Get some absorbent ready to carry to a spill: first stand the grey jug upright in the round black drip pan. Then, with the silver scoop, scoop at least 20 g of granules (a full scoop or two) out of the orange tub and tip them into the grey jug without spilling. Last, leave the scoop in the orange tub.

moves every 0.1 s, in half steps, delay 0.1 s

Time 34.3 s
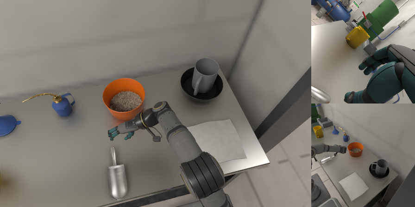C557 R462706339459591491411458482045t513511604i517568605m504568605e526635288

R452576462500494500500
R469556476
hold
hold
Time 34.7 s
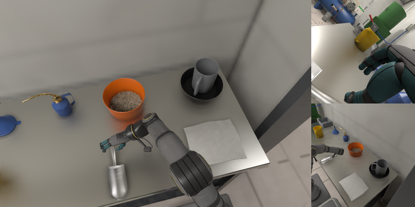C557 R455717334459591490412458479045t513511604i517568605m504568605e522638289

hold
hold
hold
R503522501
R503546501e479522515
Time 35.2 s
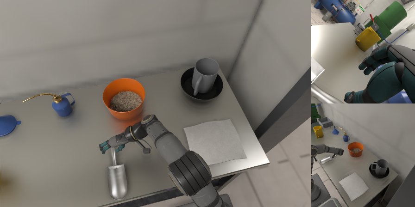C557 R455717334459591490412458479045t513511604i517568605m504568605e522638289

R503574501e470536523
R500586500500498500500
R500580500
R500564500
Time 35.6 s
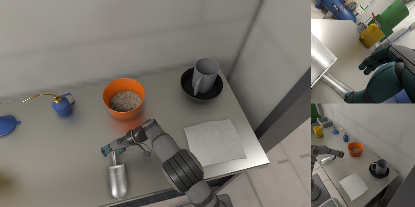C557 R455728334459591490412458479045t513511604i517568605m504568605e518643292

R503540501
hold
hold
hold
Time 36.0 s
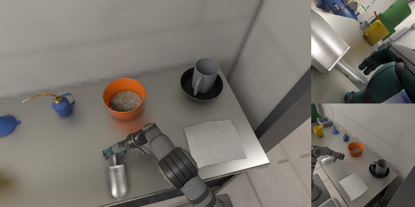C557 R455734334459591490412458479044t513511604i517568605m504568605e516647295

hold
R500502500t500506500i500495500m500495500
R500504500t500511500i500489500m500489500
Rt500512500i500488500m500488500
R501504502t500510500i500488500m500489500
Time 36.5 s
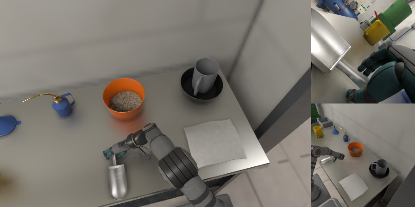C557 R455735334460591490412458479030t513518604i517561606m504561605e516647295

R501504502t501508498i500494498m500498499
Rt500499500i500497500m500499500
Rt500501500i500499500m500499500
Rt501511497i500491498m500494499
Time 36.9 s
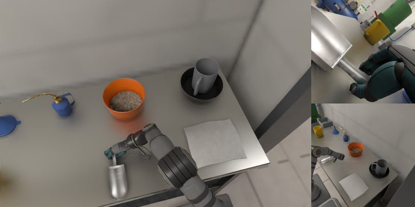C557 R455736334459591490412458479017t513525604i517553605m504556605e515648296

R503500501t500499501i500499500m500498500
Rt500502500i500497500m500499500
Rt500508498i500494498m500498499
Rt502517494i500490496m500494498
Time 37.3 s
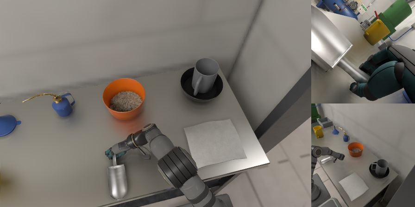C557 R455736334459591490412458479011t513528604i517550605m504552605e515648296

Rt501512496i500492497m500495499
Rt500503499i500497500m500498500
Rt499497502i500499501m500501501
Rt499496502i500500501
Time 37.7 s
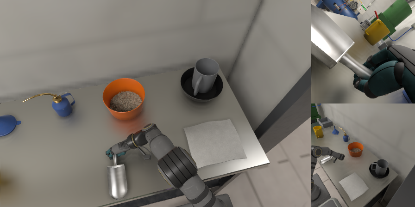C557 R455736334459591490412458479000t513536602i518545604m504548604e515648296

Rt500497501
hold
hold
Rt500499500
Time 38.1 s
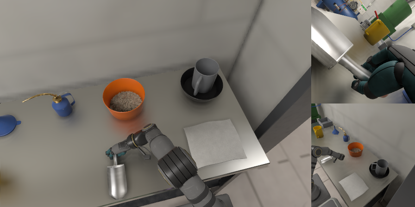C557 R455736334459591490412458479003t513531603i518546605m504549604e515648296

Rt500499501i500501501m500500501
hold
Ri500501500
Ri500499500
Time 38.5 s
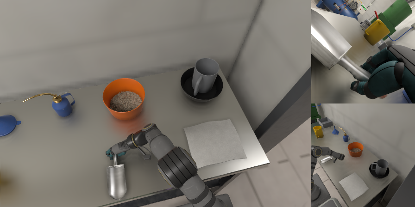C557 R455736334459591490412458479006t513530604i518547606m503549605e515648296

hold
hold
Rt513499500i499492496m501486491
Rt514499500m501483490
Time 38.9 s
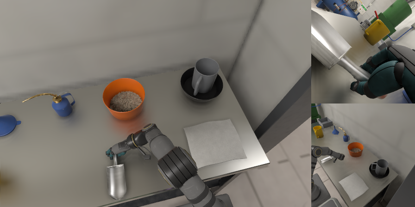C557 R455736334459591490412458479006t513529605i518546606m504548605e515648296

Rt513500499i500494497m500484489
Rt511501498i500497498m500486487
Rt510501498m503487486
Rt509500499m503489486
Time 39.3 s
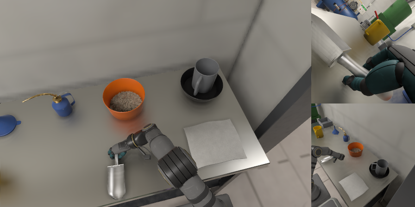C557 R455736334459591490412458479000t530528604i517539602m505528591e515648296

Rt508500499m502491485
Rt508501498m498492484
Rt508501497m495495487
Rt508501497m495501493
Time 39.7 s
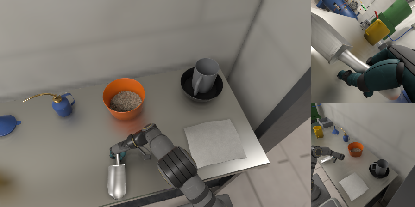C557 R455736334459591490412458479000t542528601i517538601m505516570e515648296

Rt508501497m496507502
Rt501500500m498508504
Rt495500502
Rt492500502
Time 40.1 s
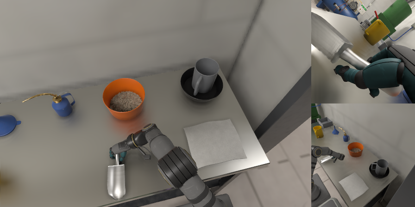C557 R455736334459591490412458479000t546529600i517538601m501523572e515648296

Rt494500502
Ri500496496m502505499
Ri500494495m503502495
Ri499493494
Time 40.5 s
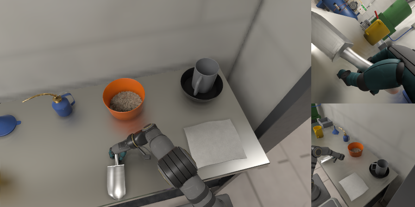C557 R455736334459591490412458479000t540528602i517536599m502526571e515648296

Ri499494494
Ri499495494m501500498
Ri500497495m501501498
Ri500497495m501502498
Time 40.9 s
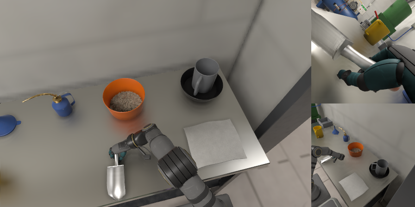C557 R455736334459591490412458479000t540528602i516529591m504526567e515648296

Ri500498495m501502498
Ri500498495
Ri500499495m501501499
Ri499499495
Ri499499494
Ri499499494
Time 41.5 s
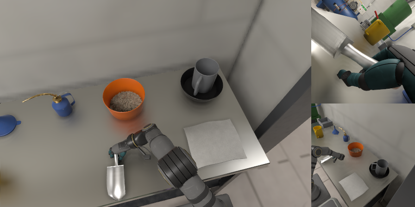C557 R455736334459591490412458479000t540529602i515525581m506528565e515648296

Ri499499494
Ri500499493
Ri501499493
Ri502499494
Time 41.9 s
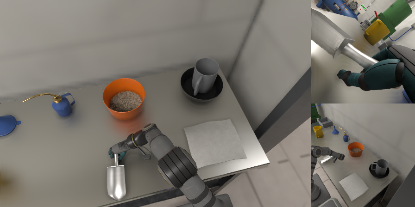C557 R455736334459591490412458479000t540529602i515525574m506528565e515648296

Ri503500494
Ri502501495
Ri501502496m501501499
Ri499502496m498502494
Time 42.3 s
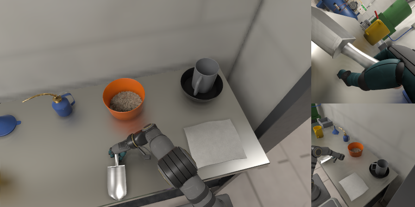C557 R455736334459591490412458479000t540529602i518525567m506528565e515648296

Ri498503496m497501492
Ri497503496m495500490
Ri497504496m496501490
Ri498503496m498502492
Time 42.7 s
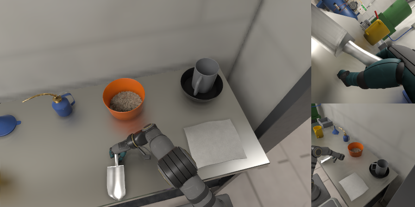C557 R455736334459591490412458479000t540528602i515528562m502529556e515648296

Ri500503496m502503495
Rm505505500
Ri501501498m504507503
Rm504508504
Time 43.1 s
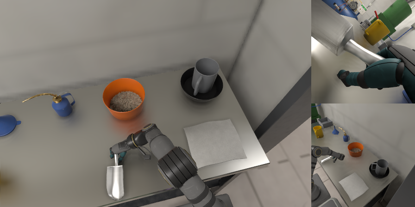C557 R455736334459591490412458479000t540528602i515532559m504531552e515648296

R503498501m502508503
Rm501508502
Rm499506500
hold
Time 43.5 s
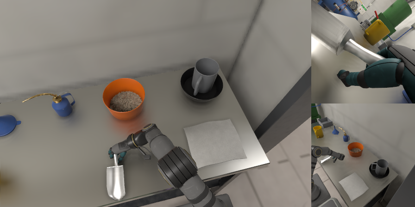C557 R455736334459591490412458479000t540528602i516533560m506536557e515648296

hold
Rt507484498i502501493m498497494
Rt513488495i503501493m497497493
Rt510505496m496498493
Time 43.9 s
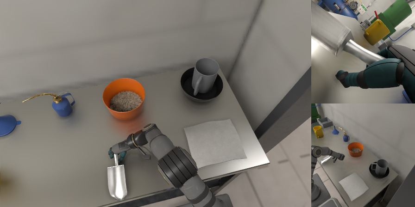C557 R455736334459591490412458479000t543522602i516533557m505534556e515648296

Rt505525493m497500492
Rt500533490m500501494
Rt496533485m503503496
Rt495524486m504506501
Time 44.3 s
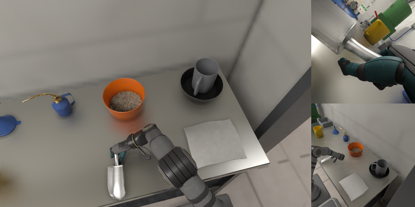C557 R455736334459591490412458479000t550549591i518532554m503531550e515648296

Rt495516488m504508504
Rt494511490
Rt490509492m502508503
Rt490508493m500507502
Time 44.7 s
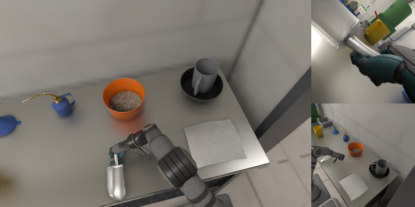C557 R455736334459591490412458479000t545563580i518533555m507534555e515648296

hold
hold
R509484513503506501500
R518466529504510499500
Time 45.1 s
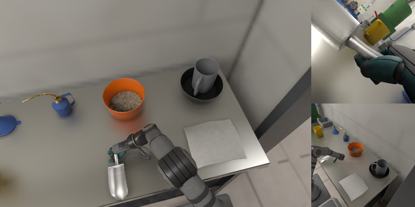C557 R455736334459591490412458479000t538566578i518534556m507537558e515648296

R530440550509518499500
R538420566513524498500
R545404579517528496500t495503497m496496494
R548396584519530496500t496501498
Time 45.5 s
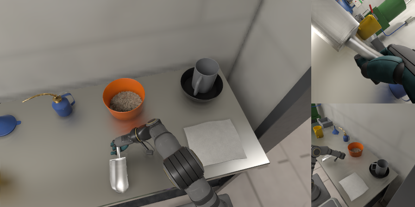C557 R460725343460591501409460486000t538566578i518534556m506536557e520642293

R549394588519532496500m496496494
R550392590519534496500t497500498m496498492e536460468
R550392590519534496500t497501497m498500493
R550394590519534496500t496502496m501502495
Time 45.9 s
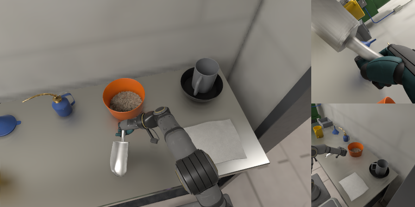C557 R467711355463591515407463496000t535565577i517533555m501531551e526636289

R550402590521536495500
R549412588524540496500t495507491m504504506
R547428582525542495500t493508490m504505506
R542446575527544496500t493508488m504505505
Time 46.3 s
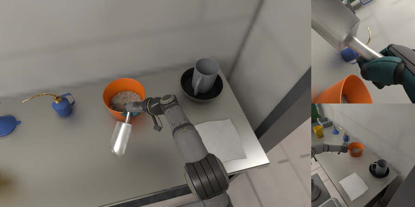C557 R474696370470590532407465510000t532567573i517533555m504533553e530632286

R538460569525544495500t493507489m502506504
R535468565525544495500t494506490m500505501
R534472564527544493500t498504494m498503498
R534474564528544495500t504501501m497497494
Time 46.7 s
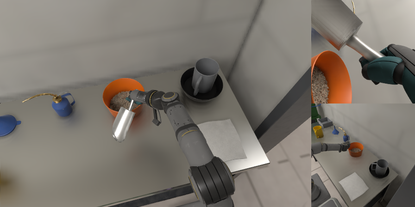C557 R480690381481584550410464527000t529569570i517534556m507536558e532630283

R534476564528544495500t503501499m496497493
R534478564525544495500m496497493
R534480564525546495500t497502495m496498492e449520494
R534480564525546495500t496502496m499500494e419536488
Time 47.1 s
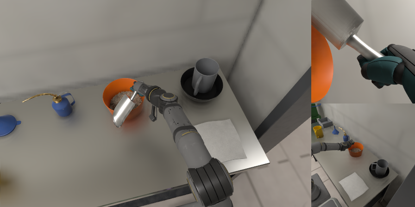C557 R486685392497576565418462542000t533568571i517534555m502532552e531630282

R533480565527546493500t496502496m502501497e392556484
R531474566527544493500e380576485
R530470564530544494500t503502502m504504506e378594492
R528466566530542494500t503502502m504505506e386608501
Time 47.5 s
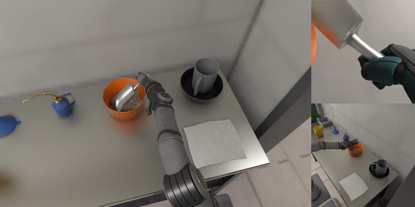C557 R492683402516567572428458556000t531568569i517534555m503532551e518637281

R526468562530542494500m503506505
R524472559527538493500t497503498m501506504
R520480550524532496500t495503495m500504500
R516486537518524498500t496502496m498502496
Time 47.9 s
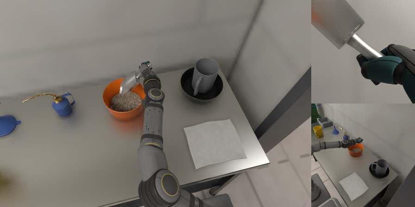C557 R497678412535556575440451564000t534568573i517534555m507536558e503652282

R510492522511516498500
R505496511
hold
hold
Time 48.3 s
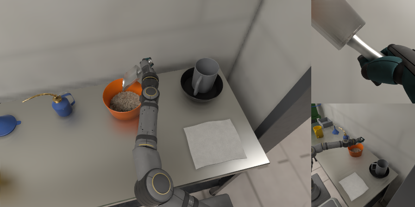C557 R499676416542551575445448566000t532568571i517534555m505536556e499660285

R503500501501500502500
hold
hold
R503498501
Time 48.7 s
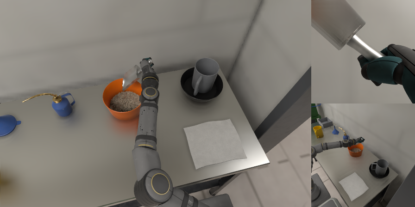C557 R499676416542551575445448565000t532568571i517534555m505536556e499661285

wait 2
Re496510501
hold
Re491520501
Re490524500
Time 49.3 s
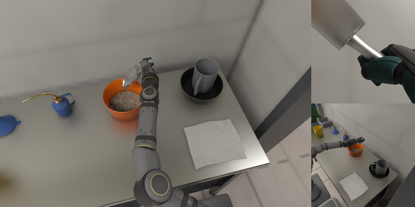C557 R499676416542550576445448565000t532568571i517534555m505536556e498662285

Re487532499
R501504502500502500500e487534502
R497518502500506493500
R491538504500510486500
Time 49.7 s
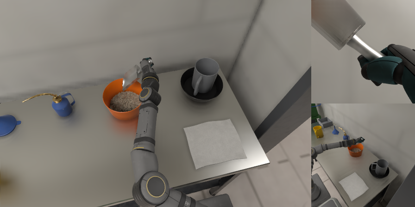C557 R499676416542550575445448565000t532568571i517534555m505536556e497666285

R477560506503514476500t501502500m499497496
R468572507506516469500t500502499m499496494
R467578508507512468500t498502498m499496494
R472580509509506474500t495503495m499497494
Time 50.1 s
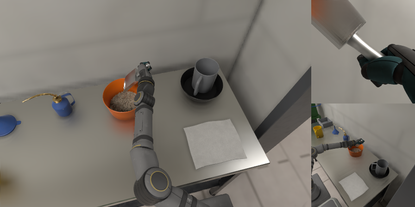C557 R496686417554543573444454569000t533568572i517534555m504532553e499664289

R485576510513494484500t496502495m500500496
R492568510516484491500t498502497m501502499e465620492
R497554509518476498500e471620486
R496542508518474505500e485584493
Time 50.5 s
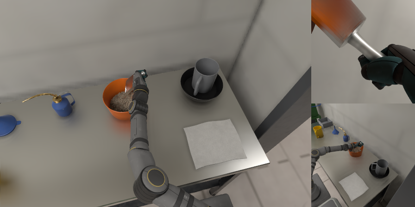C557 R493696418557533576439456565000t531568570i517534555m504531551e496674290

R492532506520472511500e497548502
R489524505520472515500e504518509
R485520503520470518500
R484518501521472520500
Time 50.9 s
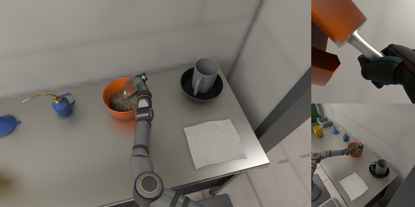C557 R492701420545526586432447551000t532568570i517534555m505532552e495685289

R479520495519472521500
R474520487518474522500
R464516469512478521500
R458516453505484518500
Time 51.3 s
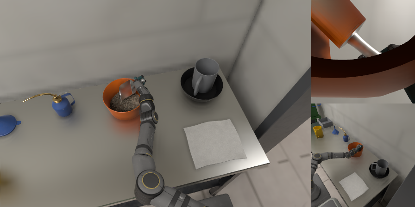C557 R488704419529520594432436535000t532568570i517534555m505532552e495687291

R467514442493496515500
R482514442479508512500
R498516455471516510500t501502501m500502503
R507516468467518508500t498502498m500504504
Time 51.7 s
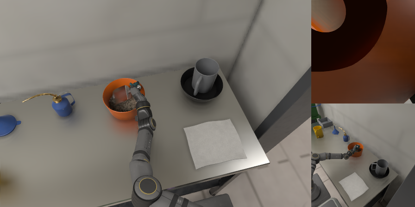C557 R483707412522523595436430532000t532568570i517534555m505532552e493686285

R511518480467520508500t496503495m500506505
R514518488464520508500m500506503
R516518491464520508500t496503494m500505501
R515516494465518509500t499502498m500503497
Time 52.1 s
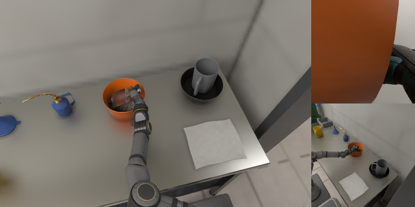C557 R484710408530540587443434550000t531569570i517534555m505535557e491680281

R517514496466516514500
R516512499468514517500
R517510500468514520500
R519510504470512523500
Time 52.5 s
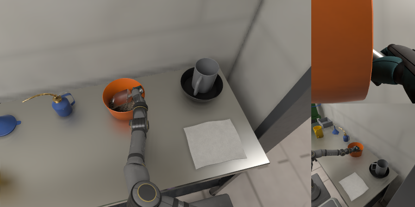C557 R487713406535557575453442566000t531568570i517534555m505535556e492676280

R518508505476508529500
R518502505484504533500
R515498504493504536500
R510494500500502539500
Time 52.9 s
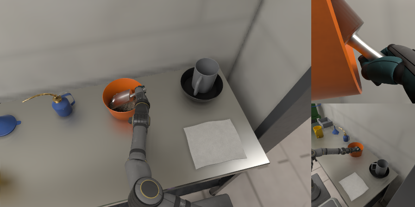C557 R489715407530570564464446576000t531568570i517534555m504536556e494671283

R506496498503506539500
R508498497503508539500
R508498494500512539500
R510498493500514539500
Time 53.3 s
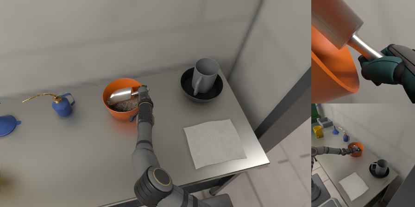C557 R490715407517575564478440577000t531568570i517534555m504536556e500661287

R513490494500514539500
R515482494500512539500
R518476495500512539500
R520474494500512539500
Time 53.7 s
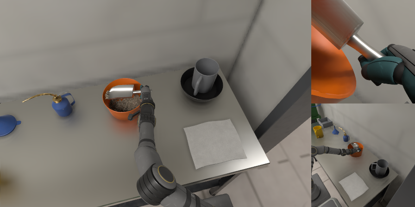C557 R491714405505577563498437577000t531568570i517534555m504536556e503656287

R519474492500510539500
R517474493501510536500
R515476494501510533500
R511480495501508526500
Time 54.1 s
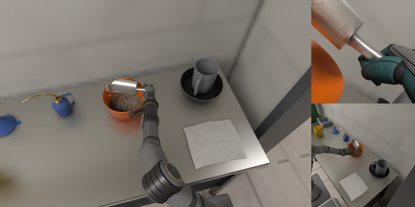C557 R493711404494577564514437577000t531568570i517534555m504536556e506652288

R508486497
R506492498500502510500
hold
hold
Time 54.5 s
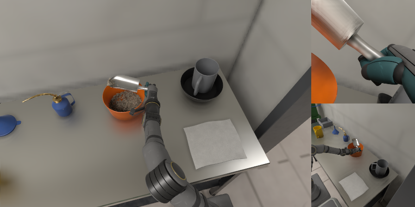C557 R494708404488576564523439576000t531568570i517534555m504536556e508649287

hold
R503498501500500500500
hold
hold
